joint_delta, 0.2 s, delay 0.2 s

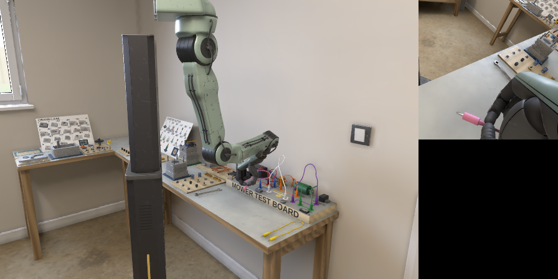R joints -32 9 87 27 -109 -97, 358 256 95, 3 -20 -98, -74 66 -16, 0, tips 24 47 128, 25 62 131, 8 54 76, -14 52 67. Torso joints 830. Base. Camera -58 -1091 671, 16 96 -23, 99 -16 0

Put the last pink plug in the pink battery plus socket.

R431456654458664612500t503524484i505477482m500500500r500499500 B500500500
